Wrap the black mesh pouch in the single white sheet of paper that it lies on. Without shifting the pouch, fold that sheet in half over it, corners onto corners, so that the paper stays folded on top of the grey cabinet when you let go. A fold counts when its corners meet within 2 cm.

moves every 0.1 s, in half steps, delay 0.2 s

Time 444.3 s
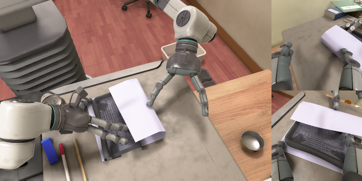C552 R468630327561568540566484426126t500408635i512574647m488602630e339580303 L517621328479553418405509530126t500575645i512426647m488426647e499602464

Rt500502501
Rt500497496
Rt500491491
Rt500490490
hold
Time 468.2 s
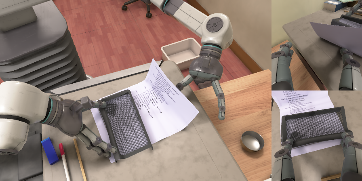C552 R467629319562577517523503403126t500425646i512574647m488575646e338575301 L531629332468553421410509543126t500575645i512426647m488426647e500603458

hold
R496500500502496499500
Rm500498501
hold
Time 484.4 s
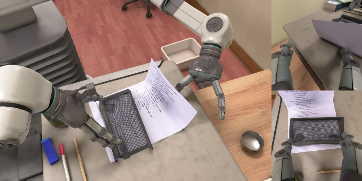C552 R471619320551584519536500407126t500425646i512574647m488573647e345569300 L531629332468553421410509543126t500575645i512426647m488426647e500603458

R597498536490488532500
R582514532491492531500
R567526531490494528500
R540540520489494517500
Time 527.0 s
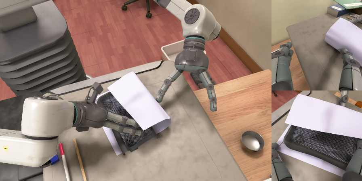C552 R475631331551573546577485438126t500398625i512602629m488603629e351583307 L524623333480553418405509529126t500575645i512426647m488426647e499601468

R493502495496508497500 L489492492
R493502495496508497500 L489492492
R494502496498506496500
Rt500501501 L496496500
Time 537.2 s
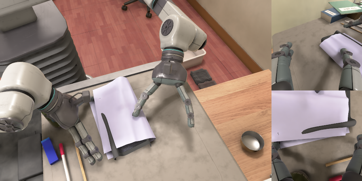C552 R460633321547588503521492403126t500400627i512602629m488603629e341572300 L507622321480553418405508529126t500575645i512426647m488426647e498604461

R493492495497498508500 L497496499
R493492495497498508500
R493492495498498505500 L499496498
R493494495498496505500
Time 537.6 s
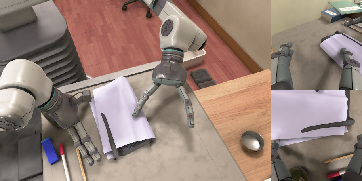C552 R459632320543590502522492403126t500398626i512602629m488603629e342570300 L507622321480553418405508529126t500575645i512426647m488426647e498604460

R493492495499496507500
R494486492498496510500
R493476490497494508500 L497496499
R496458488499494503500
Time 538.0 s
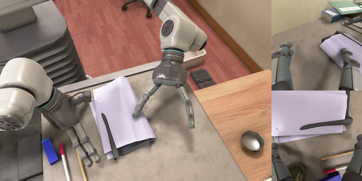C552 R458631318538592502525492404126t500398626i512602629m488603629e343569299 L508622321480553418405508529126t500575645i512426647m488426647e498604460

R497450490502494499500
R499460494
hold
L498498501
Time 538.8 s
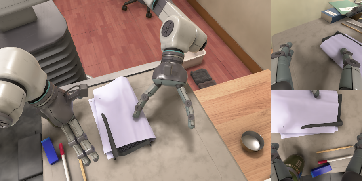C552 R457622316535593504530492405126t500398626i512602629m488603629e344565298 L508622320480553418405508529126t500575645i512426647m488426647e498604460

Rt500507507i500493506m500492506
Rt500516513i500483512m500482512
Rt500523517i500476515m500476515
Rt500520513i500478512m500479512
Rt500513508i500486507
hold
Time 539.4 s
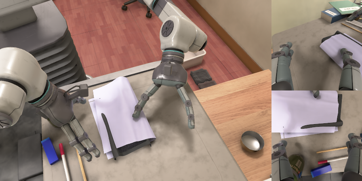C552 R457622316535593504530492405126t500416640i512584642m488583642e344565298 L508622320480553418405508529126t500575645i512426647m488426647e498604460

hold
Rm500499501
R504488507502494495500
R517474516506486490500
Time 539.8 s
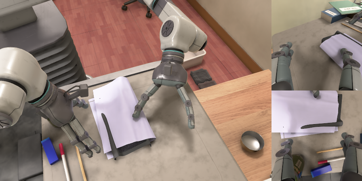C552 R457622316535593504530492405126t500425646i512574646m488575646e344565298 L508622320480553418405508529126t500575645i512426647m488426647e498604460

R525464523511480486500
R531460525511478483500
R534464527511480481500
R539474532510490479500e514512506
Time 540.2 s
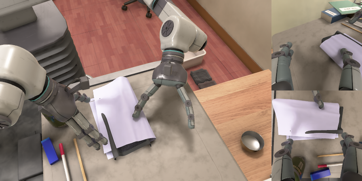C552 R462617319541590512539495408126t500425646i512574646m488574647e344566299 L508622320480553418405508529126t500575645i512426647m488426647e498604460

R542482535509498478500
R544482534509500478500
R550488537511500477500
R561498541511500474500
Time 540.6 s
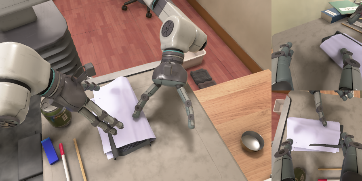C552 R469613325551584520544495410126t500425646i512574646m488574647e346568300 L508622320480553418405508529126t500575645i512426647m488426647e498604460

R559508537509500478500
R542514526
R521512514
R505504506
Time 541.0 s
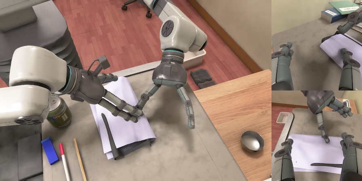C552 R483613333564572526543494410126t500425646i512574646m488574647e351574303 L508622320480553418405508529126t500575645i512426647m488426647e498604460

hold
hold
hold
hold
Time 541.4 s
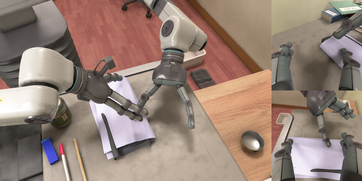C552 R485614334565572526543494410126t500425646i512574646m488574647e354576305 L507622320480553418405508529126t500575645i512426647m488426647e498604460

R502502504
R505508504
R504512503
R499510498
R495508498
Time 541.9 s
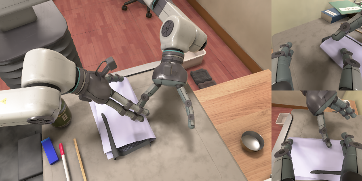C552 R486616335564572526543494410126t500425646i512574646m488574647e355576305 L508622320480553418405508529126t500575645i512426647m488426647e498604460

R495508498
R495508498
R496508497
R495508498
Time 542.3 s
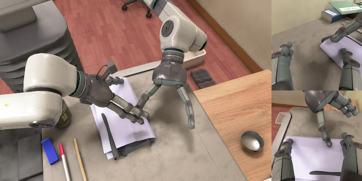C552 R485618334565572526543494410126t500425646i512574646m488574647e354577305 L508622320480553418405508529126t500575645i512426647m488426647e498604460

R495508498
R495506498
R496504497
R496504497
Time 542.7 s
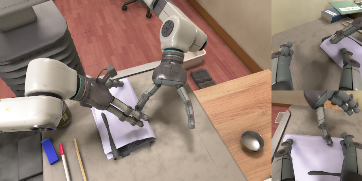C552 R485620333565572526543494410126t500425646i512574646m488574647e354578306 L508622320480553418405508529126t500575645i512426647m488426647e498604460

R496504500
R496502500
hold
hold
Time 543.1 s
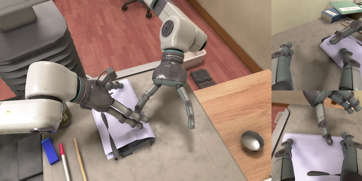C552 R485622333565572526543494410126t500425646i512574646m488574647e353579306 L508622320480553418405508529126t500575645i512426647m488426647e498604460

hold
hold
R497496499501498497500
R495496498501496497500 L497494499
R494496496500494500500 L496494497
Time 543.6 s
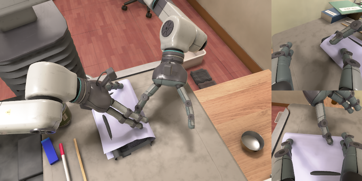C552 R484622333565572526543494410126t500425646i512574646m488574647e353579306 L508622320480553418405508529126t500575645i512426647m488426647e498604460

R494494496500494500500 L495492498
R495494498500494500500 L495494498
R495496498500494500500 L497492499
R495496498500492500500 L497492499
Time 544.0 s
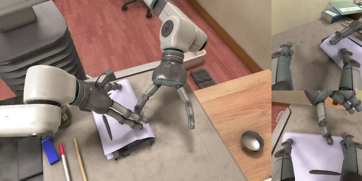C552 R484622332564571529546494412126t500425646i512574646m488574647e353580306 L507622320480553418405508529126t500575645i512426647m488426647e498604459

R494496496500494500500 L497492499
hold
hold
hold
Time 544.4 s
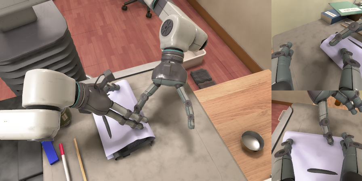C552 R483622332563571532550494414126t500425646i512574646m488574647e353580306 L507621319480553418405508529126t500575645i512426647m488426647e499604459

hold
L498492501
L499486503
L502480508
L505480515
L513486525
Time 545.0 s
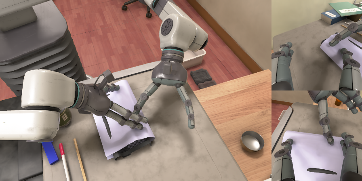C552 R483621332562571532550494414126t500425646i512574646m488574647e353580306 L507620319480553418405508529126t500575645i512426647m488426647e499603459

L518496531e497498520
L521506537e492502524
L520514535
L514520527
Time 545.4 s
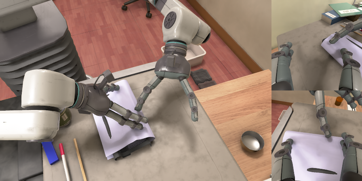C552 R483621332562571532550494414126t500425646i512574646m488574647e353580306 L510618324480553418405509529126t500575645i512426647m488426647e500602463

L505518515
L496514505
L491510500
L490506498
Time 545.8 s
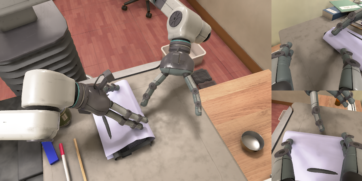C552 R483621332562571532550494414126t500425646i512574646m488574647e353580306 L513621329480553418405508529126t500575645i512426647m488426647e498602467

hold
hold
hold
L496500500
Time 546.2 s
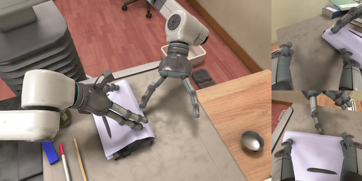C552 R483621332562571532550494414126t500425646i512574646m488574647e353580306 L512624329480553418405508529126t500575645i512426647m488426647e497603467

L490502498
R496498500 L487506497
L489504497
L492506497
R498498501 L493506499
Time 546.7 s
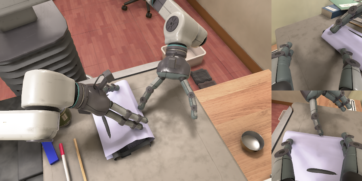C552 R483621332562571532550494414126t500425646i512574646m488574647e352580306 L511625329480553418405508529126t500575645i512426647m488426647e497603467

R498500501 L491508500
L491506500
L493504499
R498498501 L495504498
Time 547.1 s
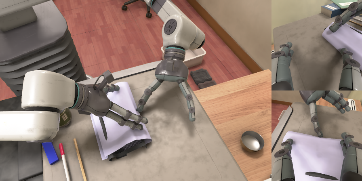C552 R483622332562571532550494414126t500425646i512574646m488574647e352581306 L510627328480553418405508529126t500575645i512426647m488426647e496604467

hold
L498498501
hold
hold
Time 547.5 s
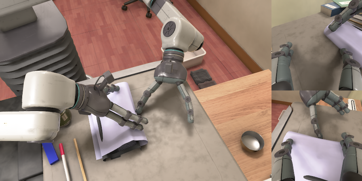C552 R483622331562571532550494414126t500425646i512574646m488574647e352581306 L509628328480553418405508529126t500575645i512426647m488426647e496605466

hold
L502488499502510499500
L504478495504520498500
L500462491505528497500
L486454489505532497500
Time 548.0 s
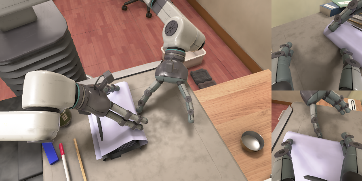C552 R483622332562571532550494414126t500425646i512574646m488574647e353581306 L510627328477554419406509533126t500575645i512426647m488426647e496604466

L461454486504534498500
L442464483504530498500
L435482482504518498500
L442496487
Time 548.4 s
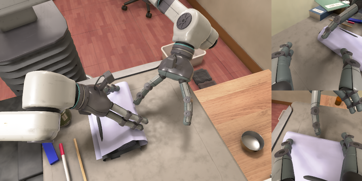C552 R483622332562571532550494414126t500425646i512574646m488574647e353581306 L505620325460556428416508553126t500575645i512426647m488426647e501602458

L458506492
L476512497
L490510498
L496508500
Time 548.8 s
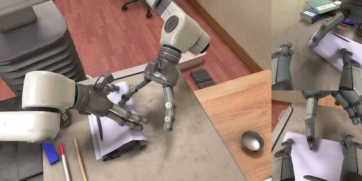C552 R483622332562571532550494414126t500425646i512574646m488574647e352581306 L495620322457558430418508557126t500575645i512426647m488426647e501602454

hold
L498500501
R496494502
R496488502
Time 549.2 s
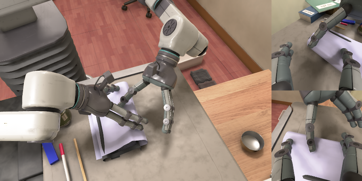C552 R483622331562571532550494414126t500425646i512574646m488574647e353581306 L494622322457558430418508557126t500575645i512426647m488426647e500603454

R498482501
R498480501
R498486501
hold
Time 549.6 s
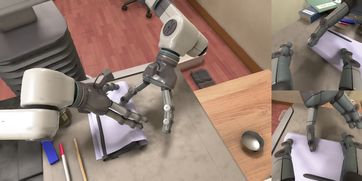C552 R483621332562571532550494414126t500425646i512574646m488574647e352580306 L494622322457558430418508557126t500575645i512426647m488426647e500603454

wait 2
Rt500498499i500502500m500501499
Rt500491495i500509496m500509496
Rt500482488i500519490m500519489
Rt500477483i500524485m500524485
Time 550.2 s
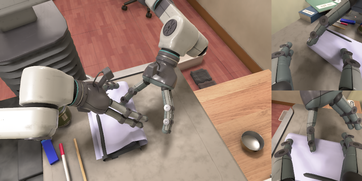C552 R483619332562571532550494414126t500424645i512575646m488575646e353579306 L494622322457558430418508557126t500575645i512426647m488426647e500603454

Rt500481484i500520485m500520485
Rt500489490i500512490
Rm500506495
hold
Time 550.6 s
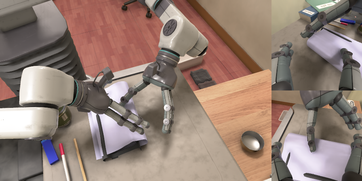C552 R483619332562571532550494414126t500401628i512599632m488598632e353579306 L494622322457558430418508557126t500575645i512426647m488426647e500603454

hold
R480494501496488502500
R465494502491478505500
R458492501489474505500
R460494505491474505500
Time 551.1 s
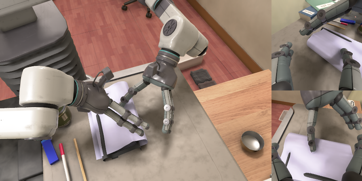C552 R482619332561572533553494415126t500398626i512602629m488603628e352579306 L494622322457558430418508557126t500575645i512426647m488426647e500603454

R463500503490476503500
R466506499491478500500
R466510499489478497500
R466514499489478497500
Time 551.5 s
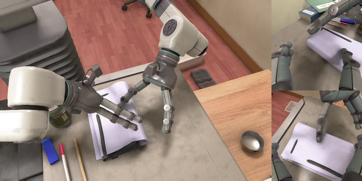C552 R474619332553576538567490427126t500398626i512602629m488603628e349578304 L494622322457558430418508557126t500575645i512426647m488426647e500603454

R470522499487482491500
R479528499487488488500
R488520499491494491500
R496506500
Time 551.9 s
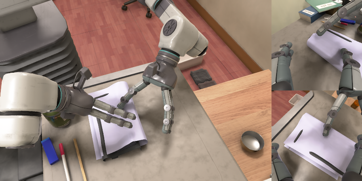C552 R468622332550578539577482438126t500398626i512602629m488603628e345579303 L494622322457558430418508557126t500575645i512426647m488426647e500603454

L498496501
hold
hold
R505504504502496499500
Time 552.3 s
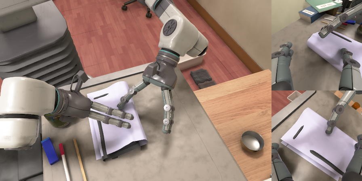C552 R467626332552577537577476441126t500398626i512602629m488603628e343580304 L494622322457558430418508557126t500575645i512426647m488426647e500603454

R513510507502494499500
R514514506501498502500
R510510502501504502500
R504508498500506500500
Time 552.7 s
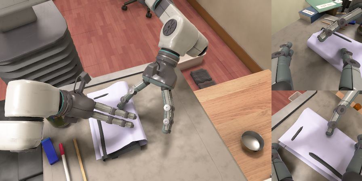C552 R469627333551577539579477443126t500398626i512602629m488603628e344581305 L494622322457558430418508557126t500575645i512426647m488426647e500603454

R499506498499506498500
R496506497499506498500
R496504497499506498500
R496506497
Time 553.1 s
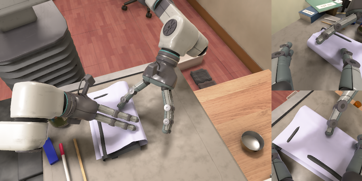C552 R470629332552577537577477440126t500398625i512602629m488603628e346582305 L494622322457558430418508557126t500575645i512426647m488426647e500603454

hold
R496504500497502499500
hold
R496502502
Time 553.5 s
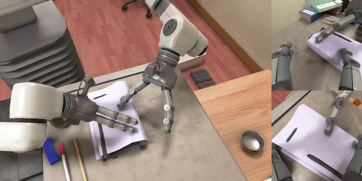C552 R470630332552577537575478438126t500398625i512602629m488603628e345582305 L494622322457558430418508557126t500575645i512426647m488426647e500603454

hold
hold
R498500501493500504500
R498498501486500512500
R498496501480500517500
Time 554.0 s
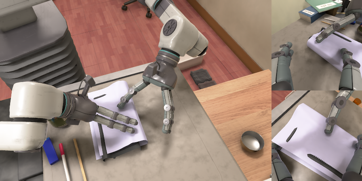C552 R470630331552578536575479438126t500398625i512602629m488603628e345582305 L494622322457558430418508557126t500575645i512426647m488426647e500603454

R496496502476502519500
R496498502476502519500
R497500499478504514500
R497502499484504508500
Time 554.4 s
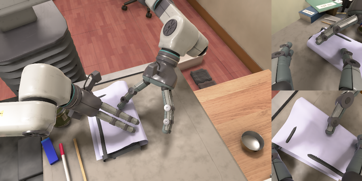C552 R469630331541588524577480440126t500398625i512602629m488603628e351575304 L495622322457558430418508557126t500575645i512426647m488426647e500603454

R496502497490502503500
R495504498 L496498500
R496504497497502499500 L493498499
L492496497
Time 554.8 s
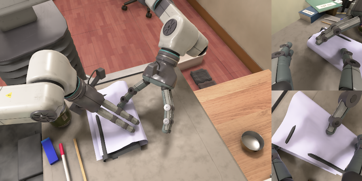C552 R469631331536592515577479440126t500398625i512602629m488603628e356571303 L494622322457558430418508557126t500575645i512426647m488426647e500603454

L492496497
hold
hold
hold
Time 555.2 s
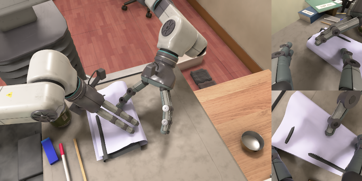C552 R469631331536592514577480439126t500398625i512602629m488603628e356570303 L493622322457558430418508557126t500575645i512426647m488426647e500603454

hold
Rt500501501 L496492502
L496486502
L497482504
L500484504e497502495
L499490503
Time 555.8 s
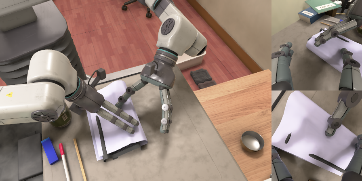C552 R469631331536592514577480439126t500397625i512602629m488603628e356570303 L493621322457558430418508557126t500575645i512426647m488426647e501603454

L496494502
Rt500502501
hold
hold
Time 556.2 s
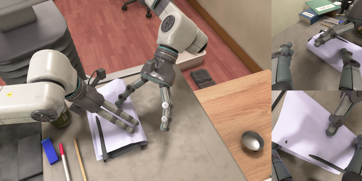C552 R469631331536592514577480439126t500397625i512602629m488603628e356570303 L493619323457558430418508557126t500575645i512426647m488426647e500603454

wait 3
R497502499t500501501 L499502498
L498508496
L498512496
L496510497
